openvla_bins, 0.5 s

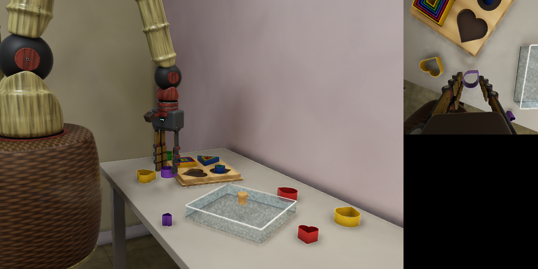R -107 97 1197, -2 98 22, 82 14 -55, 42. Base. Camera 446, 2 -97 -22

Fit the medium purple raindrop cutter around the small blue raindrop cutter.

198 108 184 130 111 124 78 128 128 128
